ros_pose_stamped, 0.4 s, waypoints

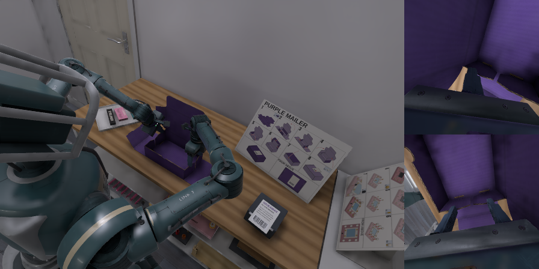R 520 -75 82, 0 1 -100, 99 12 0, 70. L 536 165 82, 53 6 -85, -84 -11 -53, 0. Base. Camera 3 -446 821, 61 41 -68, 64 -76 10
right_pose: {position: {x: 0.5204, y: -0.0746, z: 0.0817}, orientation: {x: -0.664, y: -0.747, z: -0.001, w: 0.003}}
right_gripper: {position: 0.0697}
left_pose: {position: {x: 0.5359, y: 0.1653, z: 0.0821}, orientation: {x: -0.723, y: 0.633, z: -0.184, w: 0.205}}
left_gripper: {position: 0.0000}
base: {forward: 0.0000, left: 0.0000, turn_left: 0.000}

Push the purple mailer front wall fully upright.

right_pose: {position: {x: 0.5191, y: -0.0748, z: 0.0718}, orientation: {x: -0.664, y: -0.747, z: -0.002, w: 0.001}}
right_gripper: {position: 0.0703}
left_pose: {position: {x: 0.5019, y: 0.1925, z: 0.1013}, orientation: {x: -0.812, y: 0.543, z: -0.150, w: 0.153}}
left_gripper: {position: 0.0300}
